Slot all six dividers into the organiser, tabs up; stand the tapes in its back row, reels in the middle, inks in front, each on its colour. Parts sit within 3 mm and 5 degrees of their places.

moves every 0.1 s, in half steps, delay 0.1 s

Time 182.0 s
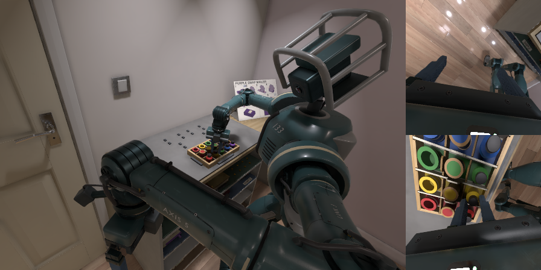C531 R530644454500600500597500476026e572590517 L479602305500600499527501596110e545553269

R505432506500500500534
R517420519e526460517
R532418536e548456524
R548426553
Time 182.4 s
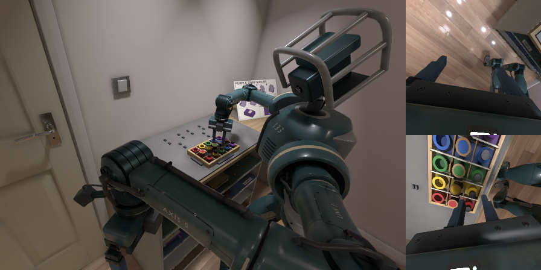C531 R533627459499600500597501476044e577581520 L479602305500600499527501596110e545553269

R559438565
R564460571
R567482574
R567494574
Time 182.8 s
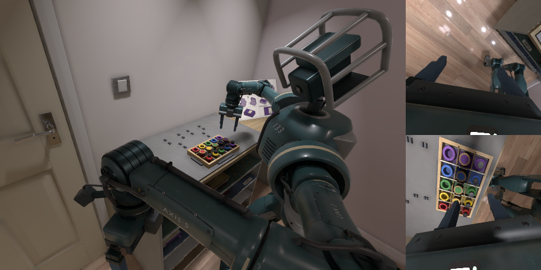C531 R547618474499600500597501476060e601577525 L479602305500600499527501596110e545553269

R566500573
R562500571
R558500567
R550500555
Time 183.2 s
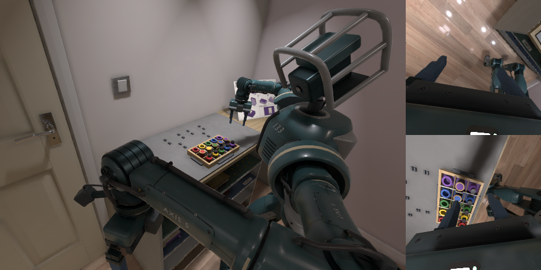C531 R559617488500600500597500476060e622577522 L479602305500600499527501596110e545553269

R536500540
R521500524
R511500512
hold
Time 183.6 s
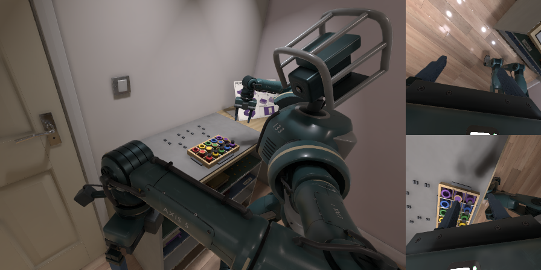C531 R566618495500600500597500476060e637576517 L479602305500600499527501596110e545553269

R500500503
hold
hold
hold
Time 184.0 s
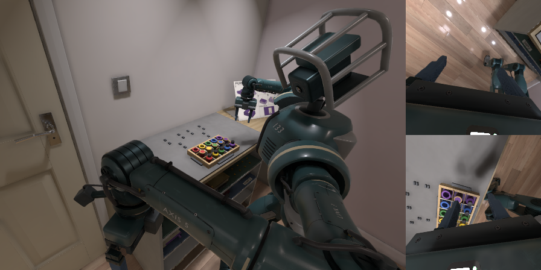C531 R566618496500600500597500476060e637576517 L479602305500600499527501596110e545553269

hold
hold
hold
hold
